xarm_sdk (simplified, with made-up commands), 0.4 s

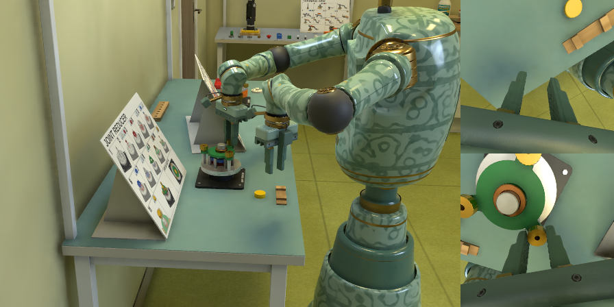R 478 -24 936, 0 -2 -100, 66 -75 2, 24. L 331 240 965, 0 -1 -100, -71 -70 0, 30. Base. Camera 307 1572 1538, 10 -92 -37, -99 -11 2
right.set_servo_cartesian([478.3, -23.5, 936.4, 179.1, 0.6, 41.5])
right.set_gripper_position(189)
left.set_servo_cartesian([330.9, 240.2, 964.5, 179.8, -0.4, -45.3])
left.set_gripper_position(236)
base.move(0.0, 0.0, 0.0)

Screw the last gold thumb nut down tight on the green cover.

right.set_servo_cartesian([476.8, -22.4, 935.9, 179.5, 0.9, 73.3])
right.set_gripper_position(305)
left.set_servo_cartesian([330.6, 240.1, 964.6, 179.9, -0.4, -45.3])
